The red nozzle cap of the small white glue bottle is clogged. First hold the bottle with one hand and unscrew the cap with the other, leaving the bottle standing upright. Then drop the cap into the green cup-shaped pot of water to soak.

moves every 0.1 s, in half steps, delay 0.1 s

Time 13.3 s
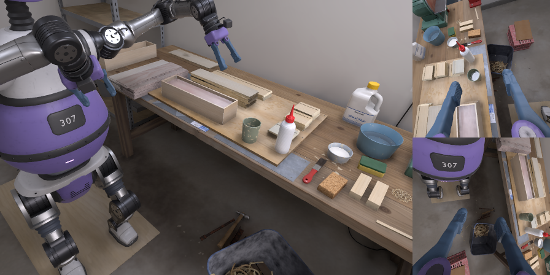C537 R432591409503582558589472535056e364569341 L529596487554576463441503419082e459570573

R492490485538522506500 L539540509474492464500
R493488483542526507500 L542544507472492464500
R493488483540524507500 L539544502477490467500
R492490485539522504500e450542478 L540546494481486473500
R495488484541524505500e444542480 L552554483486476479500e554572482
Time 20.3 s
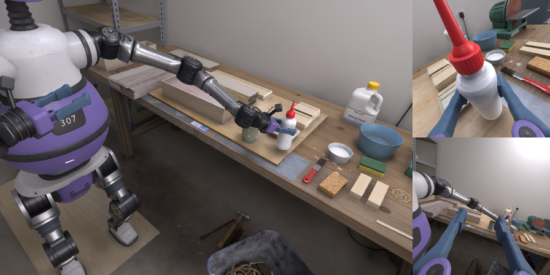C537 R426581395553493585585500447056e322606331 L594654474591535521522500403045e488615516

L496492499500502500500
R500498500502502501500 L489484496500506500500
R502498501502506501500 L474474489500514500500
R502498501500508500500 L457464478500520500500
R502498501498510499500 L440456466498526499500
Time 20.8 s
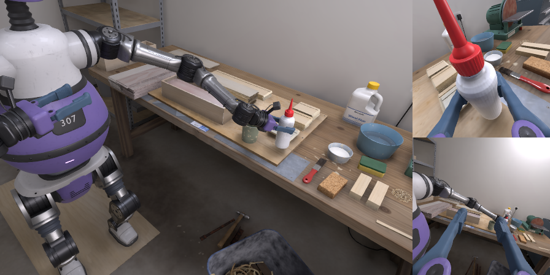C537 R427581395555493583584500445056e321606331 L591651472592535516517500401044e488613522

R504496499500514500500 L421452453498530499500e492468563
R506494500500518500500 L408452447500532500500
R506494500500520500500 L402454441500532500500
R507496498500524500500 L398458438500532500500
R509496499500526500500 L396460437500532500500
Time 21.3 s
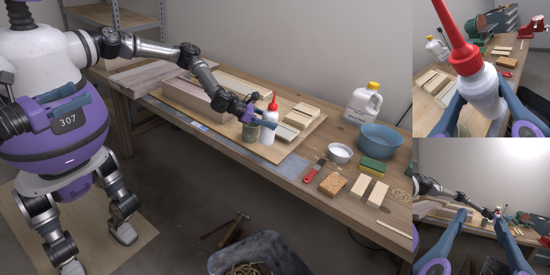C537 R428580395566493574575500433056e318603330 L569639460593534490489500401044e485606538

R509494499500528500500 L396460437500532500500e496482520
R511494499500528500500 L397458435500532500500e499484510
R511492497500528500500 L397458435500532500500e499492504
R509492499500528500500 L396458437498530499500e502492501
R509494499500528500500 L395460436498532499500e505492491
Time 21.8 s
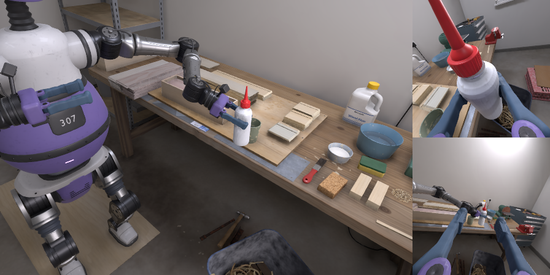C537 R432578395584493555555500416056e314591329 L540628442586534462460500408044e484603543

R509494497500528500500 L395458434500532500500
R509492497500528500500 L395458434500532500500
R509494497500530500500 L396460439500532500500
R509496497499528502500 L396458439500532500500e515498467
R508496496499524502500 L396458439500532500500e517496455
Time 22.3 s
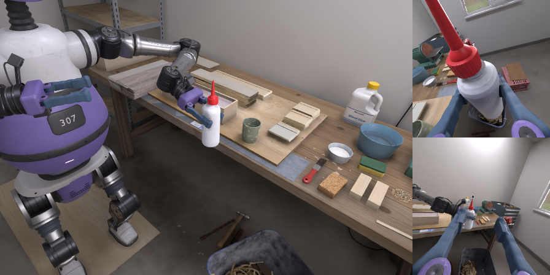C537 R434577394595492530530500405056e318570330 L511617425571534439435500424044e486603538

R505494497500522500500 L396460439500530500500e518498445
R505496497500520500500 L396460439500530500500e518498439
R504498499500516500500 L396460439500532500500e516496432
R504496499500512500500 L396460439499532502500e513494427
R503498499500508500500 L395460441499532502500e510492423
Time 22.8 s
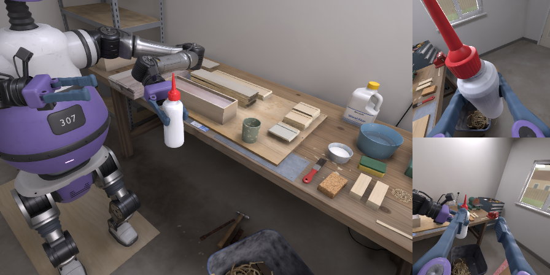C537 R436575393599493510510500401056e326561333 L481606408550534420415501447044e491602521

R502500501500506500500 L397460441500530500500e510484419
R500500500500504500500 L406464446498528499500e503484421
L422470456500524500500e497486432
R499498502 L441476468500518500500e497488451
L462484481500512500500e497492470
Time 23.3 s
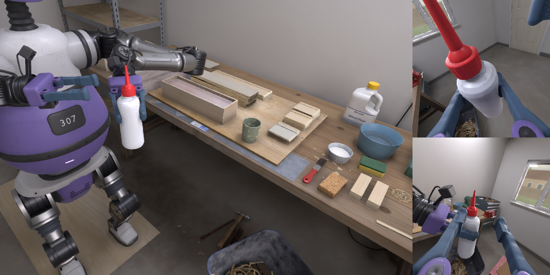C537 R436575393600493505505500400056e328559333 L455596393527535410404500472044e492598499

L478490489e501496484
L493494496498502499500
hold
L499500502
hold
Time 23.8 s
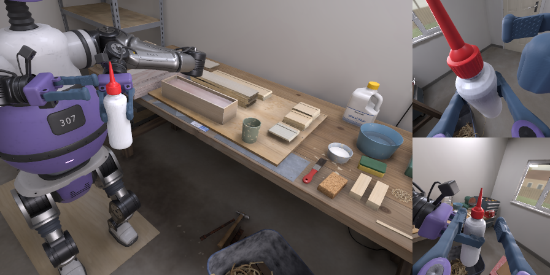C537 R436575393600493505505500400056e329559333 L449594390522534408403500477044e492597495

hold
hold
hold
hold
hold
hold
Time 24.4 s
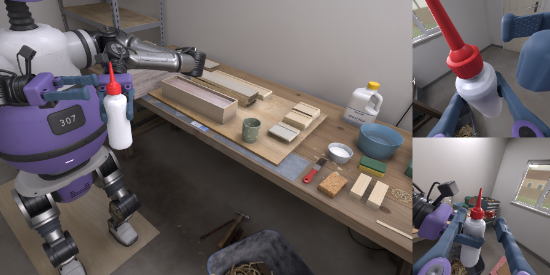C537 R437575393600493505505500400056e329559333 L449594390522534408403500477044e492597495

hold
hold
hold
hold
hold
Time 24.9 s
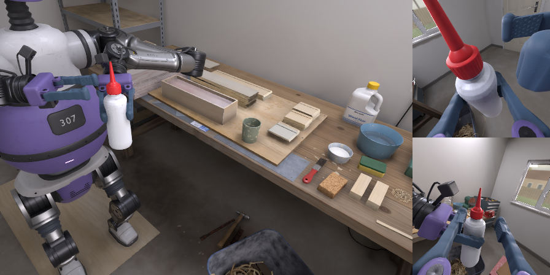C537 R436575393600493505505500400056e329559333 L449594390522534408403500477044e492597495

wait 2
R511500504500496500500 L499498502504500501500
R527502507500492500500 L499498504506500502500
R548502509500488500500 L499500504508502502500
R563500514500486500500 L499500504508502502500
R565498513500490500500 L501500504508500502500
